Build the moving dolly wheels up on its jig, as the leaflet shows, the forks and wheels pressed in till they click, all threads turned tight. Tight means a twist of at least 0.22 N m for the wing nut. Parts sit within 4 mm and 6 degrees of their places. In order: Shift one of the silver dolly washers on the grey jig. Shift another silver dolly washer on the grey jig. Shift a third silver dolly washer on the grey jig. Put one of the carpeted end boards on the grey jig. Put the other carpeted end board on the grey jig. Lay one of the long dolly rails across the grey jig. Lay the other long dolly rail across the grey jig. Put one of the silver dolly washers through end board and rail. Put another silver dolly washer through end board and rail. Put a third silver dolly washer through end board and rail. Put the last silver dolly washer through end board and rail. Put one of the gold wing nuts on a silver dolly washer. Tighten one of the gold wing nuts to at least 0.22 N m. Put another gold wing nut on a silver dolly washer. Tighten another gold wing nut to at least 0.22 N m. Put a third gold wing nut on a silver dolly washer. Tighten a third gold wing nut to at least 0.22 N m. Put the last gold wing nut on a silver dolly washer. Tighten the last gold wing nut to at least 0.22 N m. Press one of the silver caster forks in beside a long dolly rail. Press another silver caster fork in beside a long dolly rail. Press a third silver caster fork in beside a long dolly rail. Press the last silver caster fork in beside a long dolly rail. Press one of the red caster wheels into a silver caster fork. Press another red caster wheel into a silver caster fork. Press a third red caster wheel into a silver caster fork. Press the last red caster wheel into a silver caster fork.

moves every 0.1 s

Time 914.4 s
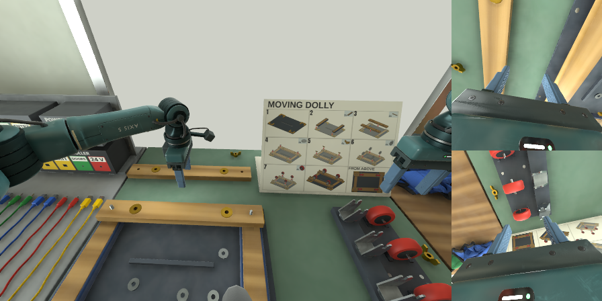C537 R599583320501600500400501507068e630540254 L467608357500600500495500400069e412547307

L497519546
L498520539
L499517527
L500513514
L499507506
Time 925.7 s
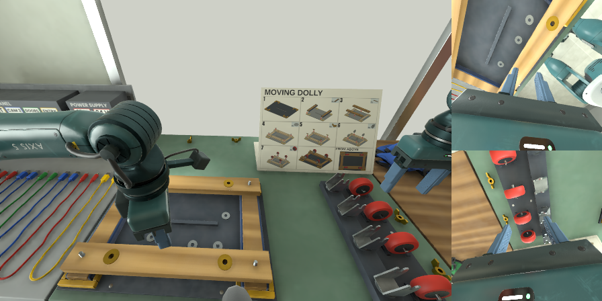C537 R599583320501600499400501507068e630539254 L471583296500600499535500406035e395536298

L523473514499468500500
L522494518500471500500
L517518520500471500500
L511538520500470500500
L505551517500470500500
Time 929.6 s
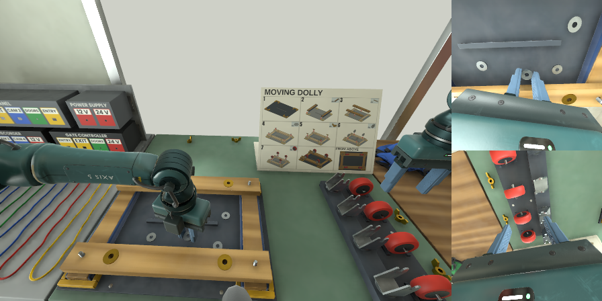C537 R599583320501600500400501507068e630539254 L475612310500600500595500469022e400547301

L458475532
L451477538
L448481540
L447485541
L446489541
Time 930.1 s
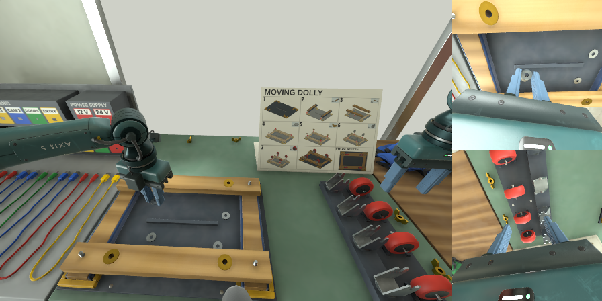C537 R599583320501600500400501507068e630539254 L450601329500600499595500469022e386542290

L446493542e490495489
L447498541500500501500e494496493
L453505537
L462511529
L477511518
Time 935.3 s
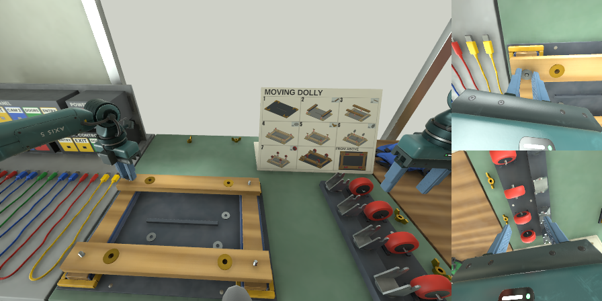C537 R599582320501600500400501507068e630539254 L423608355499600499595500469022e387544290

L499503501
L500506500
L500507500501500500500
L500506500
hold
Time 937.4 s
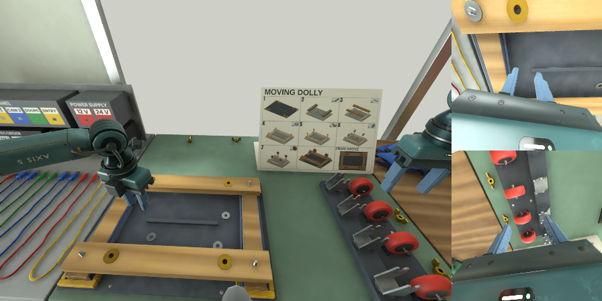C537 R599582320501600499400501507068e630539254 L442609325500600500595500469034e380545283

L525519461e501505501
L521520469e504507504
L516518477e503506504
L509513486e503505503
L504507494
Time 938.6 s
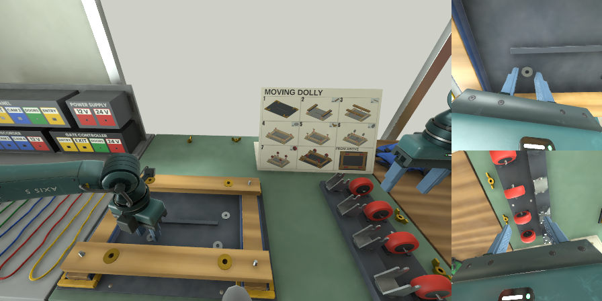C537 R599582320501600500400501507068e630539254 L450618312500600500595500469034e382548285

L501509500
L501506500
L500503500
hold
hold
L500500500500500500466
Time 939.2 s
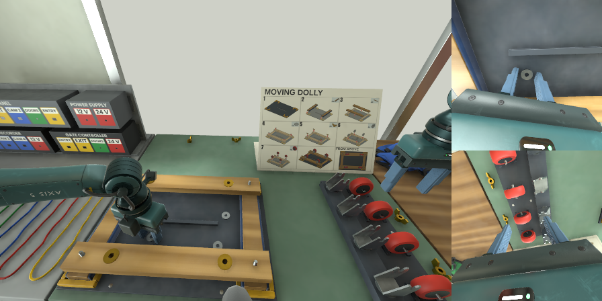C537 R599582320501600500400501507068e630539254 L450621312500600500595500469034e382550285

hold
hold
hold
L500499500
L500495500
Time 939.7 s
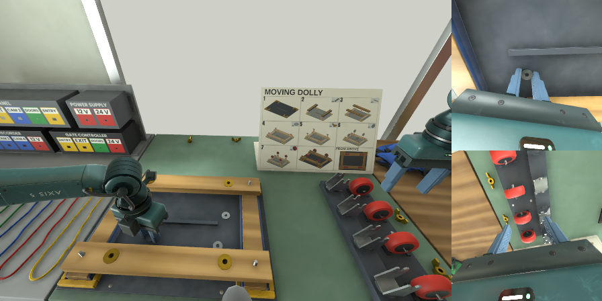C537 R599582320501600500400501507068e630539254 L450621312500600500595500469022e382550285

L500491500
L500489500
L500489500
L500492500
hold
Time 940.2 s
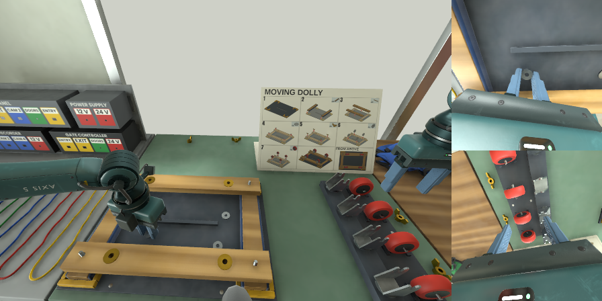C537 R599582320501600500400501507068e630539254 L450616312500600500595500469022e382548285

hold
hold
L492493498
L482485496
L472478494
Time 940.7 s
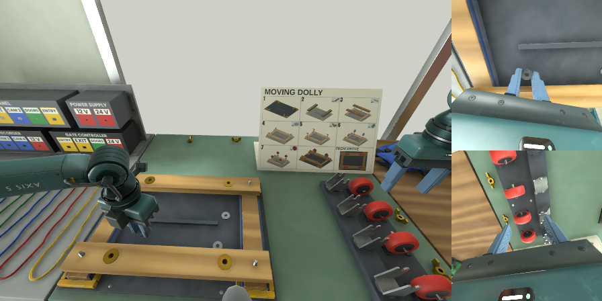C537 R599582320501600500400501507068e630539254 L446612311500600500595500469022e379547281

L466477492
L461476487
L459478482
L460484476
L464490472499501500500
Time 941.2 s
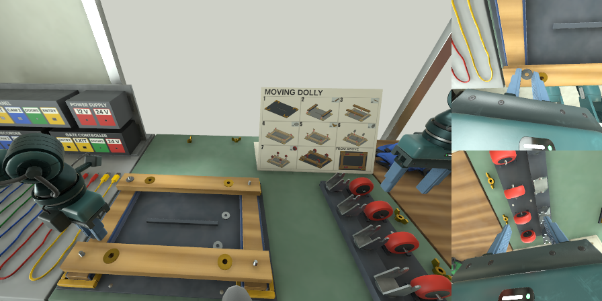C537 R599582320501600500400501507068e630539254 L426601303501600500595500469022e368543259

L475499473
L486505477
L493508485
L496507492
L498505497
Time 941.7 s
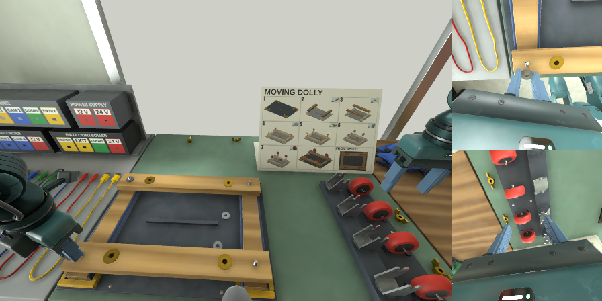C537 R599582320501600500400501507068e630539254 L420603294501600500595499468022e365543244

hold
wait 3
L500501501
L501502503
L502503504
L502503505
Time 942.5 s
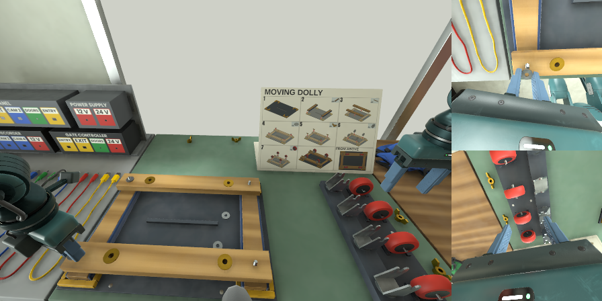C537 R599582320501600500400501507068e630539254 L420604295501600499595499469022e365544245

L501503505
L501504505
L501504504
L501505502
L500506500
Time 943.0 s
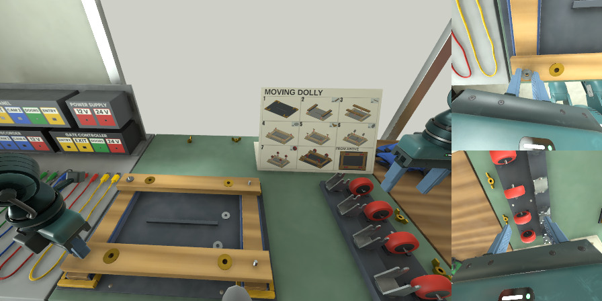C537 R599582320501600500400501507068e630539254 L421606297501600499595499469022e365544247

L500506499
L500506500
L500506500
L500505500
hold
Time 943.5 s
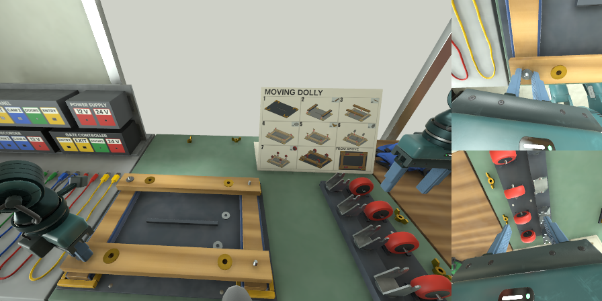C537 R599582320501600500400501507068e630539254 L421609297501600499595499468022e365544247

hold
hold
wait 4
L500500500500499500512
hold
hold
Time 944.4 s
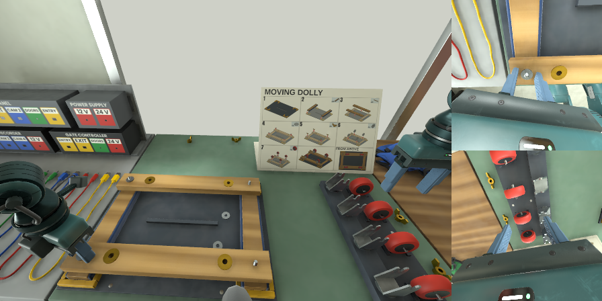C537 R599582320501600500400501507068e630539254 L421610297501600499595499469034e365544247

hold
R496501500500500500467 L499496500
R485502501 L499487503
R471504503 L497477510
R456506505 L492470523
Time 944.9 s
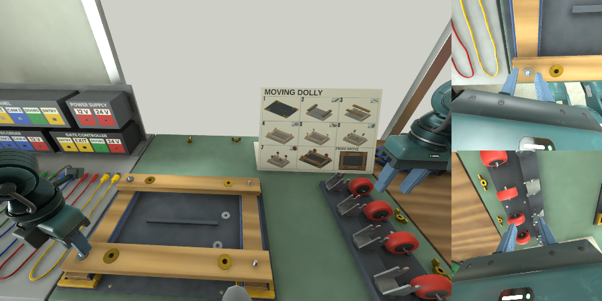C537 R593583321501600500400501507043e629539257 L420605298501600500595499469034e365544248

R445508505 L488467534
R439509506 L486468541
R437510506e477498540 L485470543e507493526
R438511506e473497541 L484472544e508491526
R439512506500499501500 L485475540501500501500e508491524
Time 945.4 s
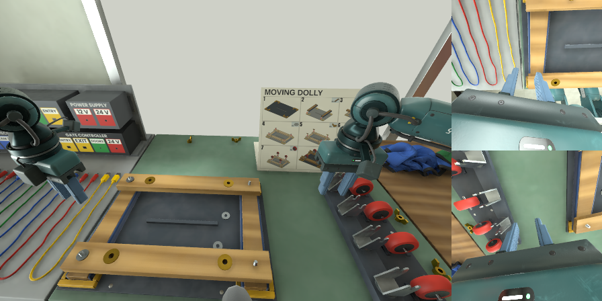C537 R563588324501600500400501507035e619539276 L413589319500600499595499469034e368541259

R439513506 L489480532
R438514505 L493486522
R439516505 L496494511
R440518506
R441521506
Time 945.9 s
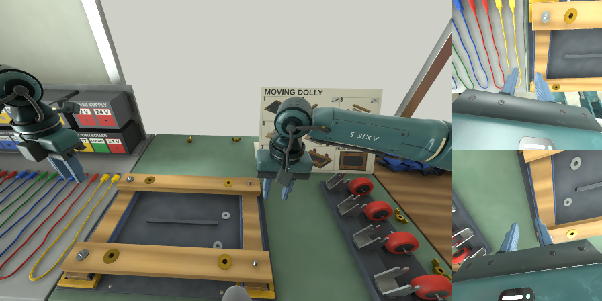C537 R531596328501600500400501506035e598542296 L409583329499600500595501469034e370539266

R442525505
R445529505500499500500
R451532505
R461532504
R474528503501500501500
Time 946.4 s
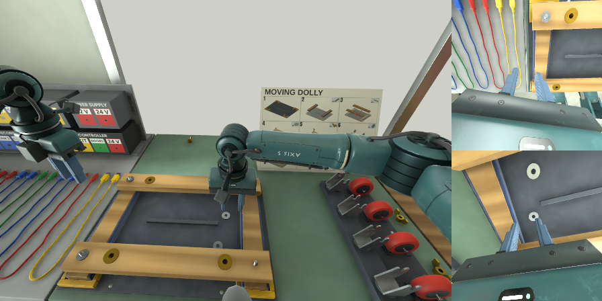C537 R503613330501600499400501506035e574550305 L409583329499600500595501469034e370539266

R485520502
R493513501
R498506501
hold
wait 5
R499500501
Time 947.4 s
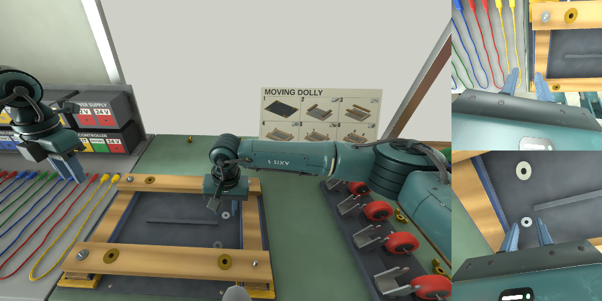C537 R500617331500600500400500506035e570553306 L409583329499600500595501469034e370539266

hold
hold
hold
R500505500
R501509500
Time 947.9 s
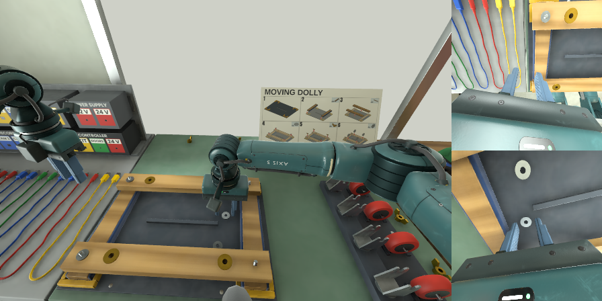C537 R500619331500600500400500506035e569553306 L409583329499600500595501469034e370539266

R501509500
R500506500
hold
hold
hold
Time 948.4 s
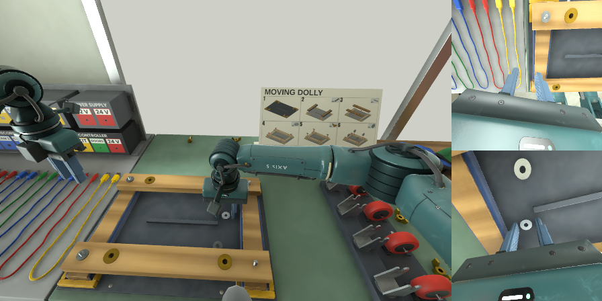C537 R500621331500600500400500506035e569555306 L409583329499600500595501469034e370539266

R500500500500500500466
hold
hold
hold
R501498500
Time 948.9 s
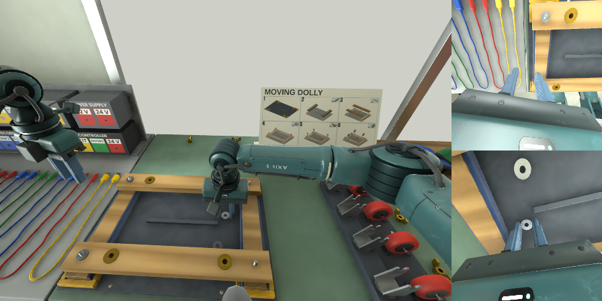C537 R500621331500600500400500506022e569555306 L409583329499600500595501469034e370539266

R501493500
R500489500
R500488500
R500490500
hold
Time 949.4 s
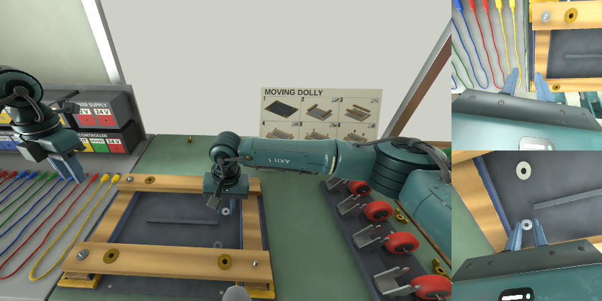C537 R500616331500600500400500506022e570552306 L409583329499600500595501469034e370539266

hold
hold
R503491505
R508481511
R516474522
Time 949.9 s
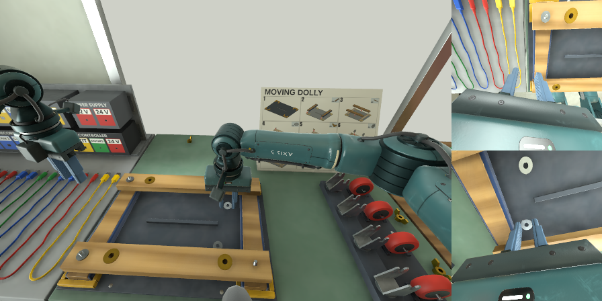C537 R502611334500600500400500505022e571550306 L409583329499600500595501469034e370539266

R523474530
R528476536
R528481537501500500500
R525490534
R521499528
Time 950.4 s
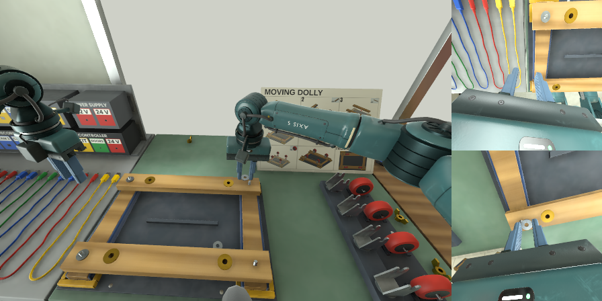C537 R515602351500600500400500506022e575545305 L409583329499600500595501469034e370539266

R513505518
R506506509
R502504503
hold
hold
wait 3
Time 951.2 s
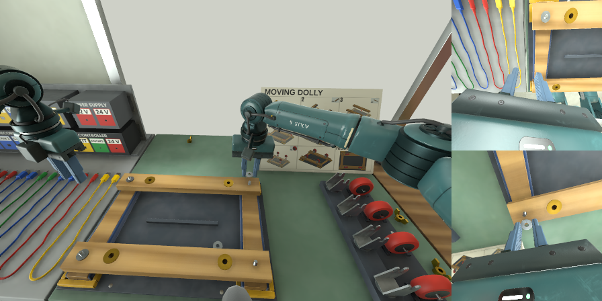C537 R518604355500600501400500506022e574546305 L409583329499600500595501469034e370539266

hold
R500501498
R500502497
R500503495
R500504495
R500504495
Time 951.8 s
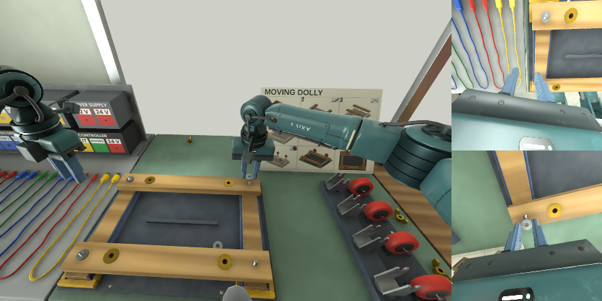C537 R518604353500600501400500506022e576546305 L409583329499600500595501469034e370539266

R501503496
R500503495
R500504496
R500505498500500499500
R500506500
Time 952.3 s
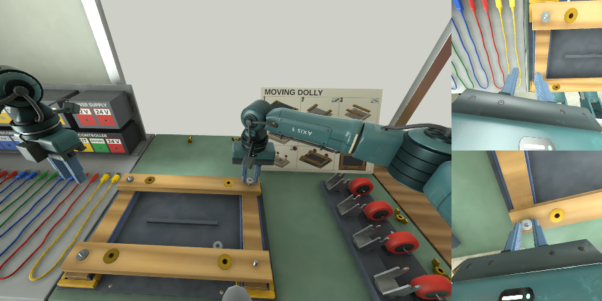C537 R518606351500600501400500506022e577547305 L409583329499600500595501469034e370539266

R499506500
R500506500
R500506500
R500505500
R500503500
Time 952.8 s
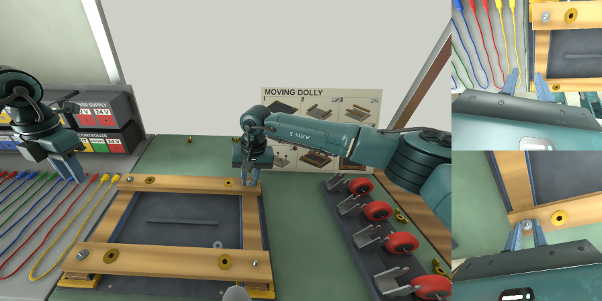C537 R518610351501600501400501506022e576549305 L409583329499600500595501469034e370539266

hold
hold
R500501500500500500512
hold
R500500500
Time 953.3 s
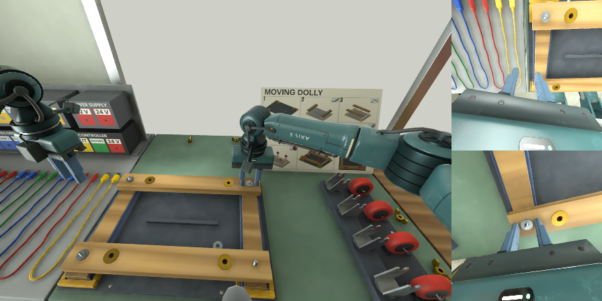C537 R518610351501600501400501506034e576549305 L409583329499600500595501469034e370539266

hold
R499496499
R499489497
R494484490
R487486477
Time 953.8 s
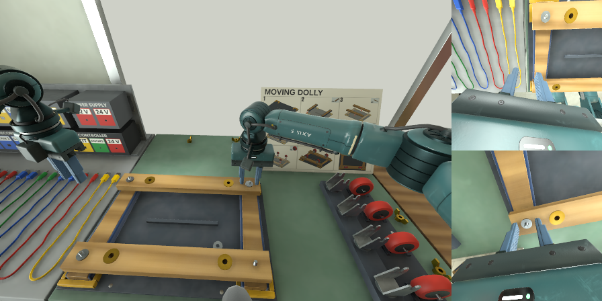C537 R517606349501600501400501506034e577547305 L409583329499600500595501469034e370539266

R480492466
R477499459e500496500
R476505456
R476509455
R476514455
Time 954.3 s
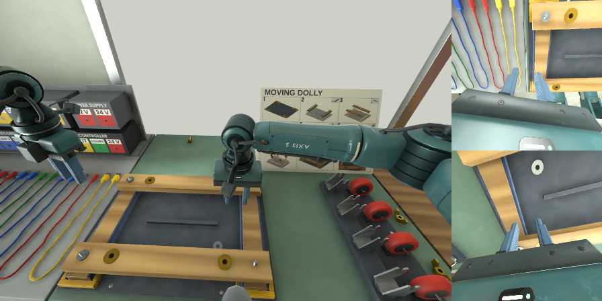C537 R505606329501600501400501506034e576546305 L409583329499600500595501469034e370539266

R476517457499500501500
R478519461
R482519468
R487517477
R493513486
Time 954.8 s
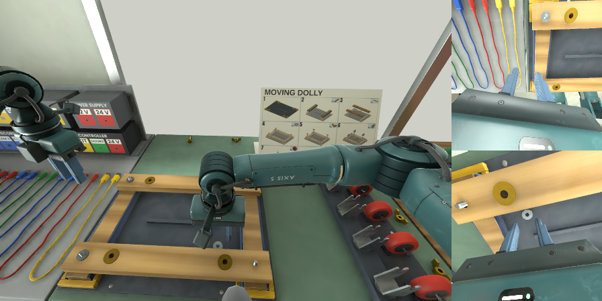C537 R496615312500600501400500506034e569552306 L409583329499600500595501469034e370539266

R497508494
R499503498
hold
hold
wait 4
R500505500
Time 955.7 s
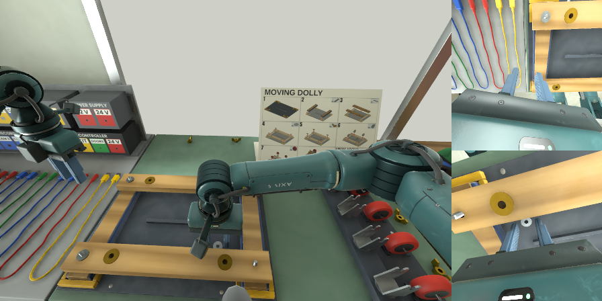C537 R494618309500600501400500505034e568553306 L409583329499600500595501469034e370539266

R501510500499500500500
R501510500
R500506501
R500503500
hold
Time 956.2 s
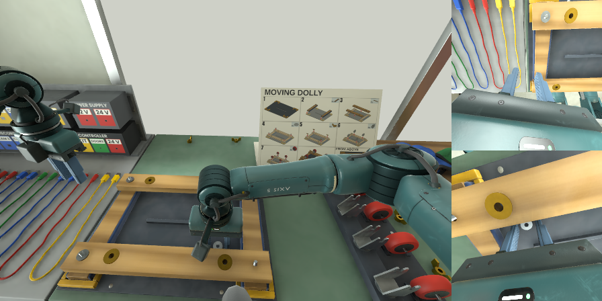C537 R494621309500600500400500505034e568555306 L409583329499600500595501469034e370539266

hold
R500500500500500500466
hold
hold
hold
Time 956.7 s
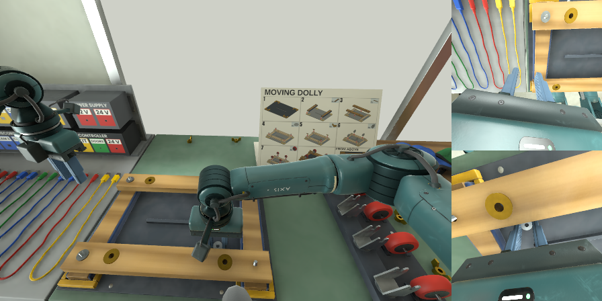C537 R494621309500600500400500505022e568555306 L409583329499600500595501469034e370539266

R500499500
R500495500
R500491500
R500489500
R500489500
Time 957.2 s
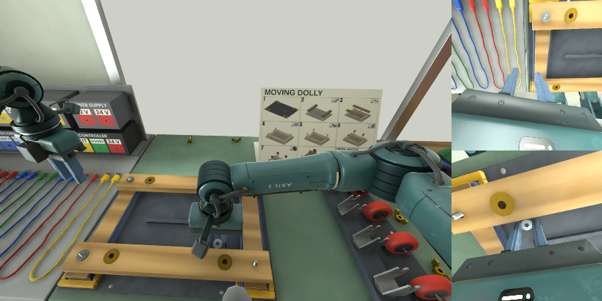C537 R494618309500600500400500505022e569554306 L409583329499600500595501469034e370539266

R500492500
hold
hold
hold
R506492503
R514484505
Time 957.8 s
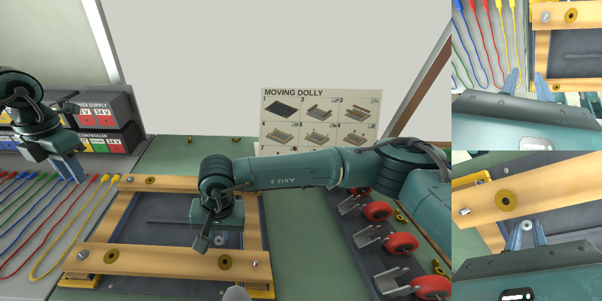C537 R496614310500600500400500506022e570552306 L409583329499600500595501469034e370539266

R523477501
R529475494
R534475486501500499500
R535479479
R527488475
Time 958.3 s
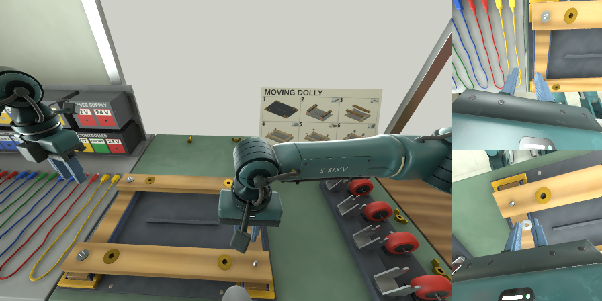C537 R512602304500600501400500506022e585545302 L409583329499600500595501469034e370539266

R516498477
R508504484 L500500500
R504506490
hold
R500502499
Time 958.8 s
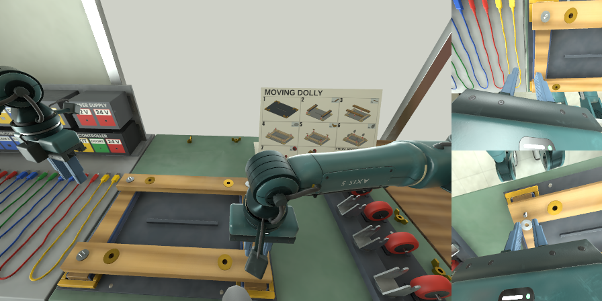C537 R515603297501600501400501506022e589546300 L409583329499600500595501469034e370539266

hold
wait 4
R500501499
R500502497
R500503495
R500503495
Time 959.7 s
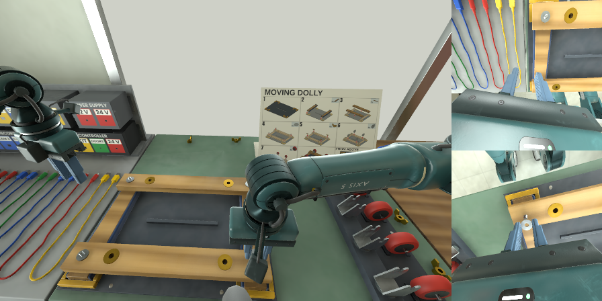C537 R515605296501600501400501506022e589546300 L409583329499600500595501469034e370539266

R500503495
R500504495
R500504496
R500505497
R500505499
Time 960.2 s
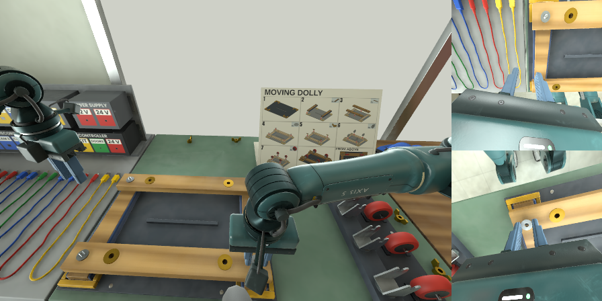C537 R515607294501600501400501506022e589547300 L409583329499600500595501469034e370539266

R500506500
R500506500
R500506500
R500505500
R500504500
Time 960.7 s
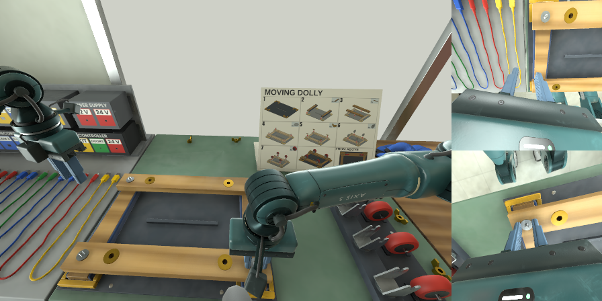C537 R515610294501600501400501505022e589549300 L409583329499600500595501469034e370539266

hold
hold
hold
R500500500501500500512
hold
hold
